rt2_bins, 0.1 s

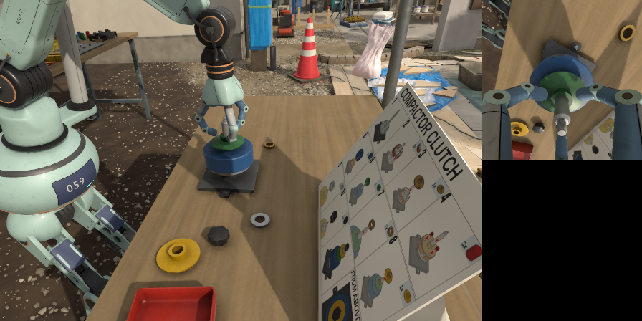R 497 116 122, 1 0 -100, 98 22 1, 47, tips 0 -32 133, 27 16 132, -28 16 133. Base. Camera 838 -500 480, -38 76 -52, 91 41 -6

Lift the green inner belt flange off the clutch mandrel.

0 128 128 126 128 128 128 170 128 128 128 128 128 128 128 128 128 128 128 128
